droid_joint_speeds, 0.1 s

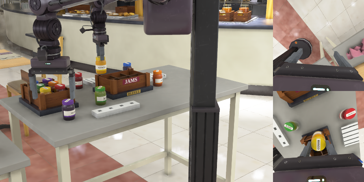R joints 92 77 -107 112 -75 -5 -83, 393 -365 202, 0 0 -100, 45 -89 0, 49. L joints 119 81 -129 107 -79 1 -156, 401 422 244, 0 0 -100, 100 -2 0, 110. Torso joints 903. Base. Camera 45 1484 586, 8 -95 -29, -100 -8 -2

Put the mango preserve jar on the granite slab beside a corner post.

[-0.03, 0.48, 0.01, 0.06, -0.01, -0.02, -1.70, 0.65, 0.00, -0.01, 0.00, -0.01, 0.01, 0.01, 0.00, 0.00, 0.000, 0.000, 0.000, 0.00]
